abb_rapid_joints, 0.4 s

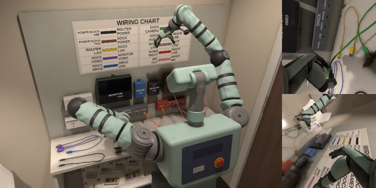R joints 141 44 -68 50 144 -117 -1, 534 -81 606, 44 -29 -85, 27 94 -19, 81, tips 13 -10 103, 18 89 104, 3 90 105. L joints 110 72 -121 130 62 -87 108, 480 292 106, 7 50 -86, -99 13 -1, 5, tips 15 -26 91, 15 -50 92, 5 -38 53. Torso joints 204. Base. Camera -505 451 921, 82 -31 -48, -35 -94 1
T_ROB_R: MoveAbsJ [141.1,43.7,-68.2,49.5,144.3,-116.6,-1.1], vmax, fine, tool0;
T_ROB_R: g_MoveTo 80.6;
T_ROB_R: Set_thumb [12.6,-10.4,103.3];
T_ROB_R: Set_index [17.8,89.0,104.3];
T_ROB_R: Set_middle [3.4,89.6,105.3];
T_ROB_L: MoveAbsJ [109.9,72.1,-120.8,130.3,61.7,-87.4,107.5], vmax, fine, tool0;
T_ROB_L: g_MoveTo 5.4;
T_ROB_L: Set_thumb [14.7,-25.9,90.5];
T_ROB_L: Set_index [15.0,-50.1,91.7];
T_ROB_L: Set_middle [5.4,-37.7,53.0];
Set_torso [204.1];
Set_base [0.0,0.0,0.0];

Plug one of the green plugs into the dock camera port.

T_ROB_R: MoveAbsJ [141.1,43.6,-68.2,49.4,144.3,-116.6,-1.1], vmax, fine, tool0;
T_ROB_R: Set_thumb [12.6,-10.3,103.3];
T_ROB_L: MoveAbsJ [112.9,73.9,-120.0,131.3,65.5,-88.0,104.9], vmax, fine, tool0;
T_ROB_L: g_MoveTo 0.0;
T_ROB_L: Set_thumb [16.8,-43.0,81.1];
T_ROB_L: Set_index [18.6,-34.0,80.8];
T_ROB_L: Set_middle [5.4,-37.7,52.5];
